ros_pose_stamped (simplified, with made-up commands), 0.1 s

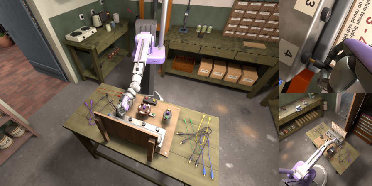R 782 -153 997, 34 -86 -38, 92 39 -6, 0, tips 19 33 106, 20 57 104, 7 32 71, -8 28 65, -17 31 56. Base. Camera 1309 93 1762, -69 -9 -72, -10 99 -2
pose: {position: {x: 0.7821, y: -0.1525, z: 0.9973}, orientation: {x: 0.445, y: 0.702, z: -0.329, w: 0.447}}
gripper: {position: 0.0000}
thumb: {thumb_x: 0.0190, thumb_y: 0.0331, thumb_z: 0.1056}
index: {index_x: 0.0195, index_y: 0.0575, index_z: 0.1043}
middle: {middle_x: 0.0067, middle_y: 0.0325, middle_z: 0.0708}
ring: {ring_x: -0.0078, ring_y: 0.0284, ring_z: 0.0647}
little: {little_x: -0.0167, little_y: 0.0314, little_z: 0.0562}
base: {forward: 0.0000, left: 0.0000, turn_left: 0.000}

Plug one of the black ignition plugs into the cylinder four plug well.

pose: {position: {x: 0.7817, y: -0.1526, z: 0.9948}, orientation: {x: 0.445, y: 0.703, z: -0.330, w: 0.447}}
thumb: {thumb_x: 0.0191, thumb_y: 0.0454, thumb_z: 0.0967}
index: {index_x: 0.0220, index_y: 0.0421, index_z: 0.0939}
ring: {ring_x: -0.0079, ring_y: 0.0284, ring_z: 0.0638}
little: {little_x: -0.0163, little_y: 0.0315, little_z: 0.0566}
base: {forward: -0.0002, left: 0.0001, turn_left: 0.000}
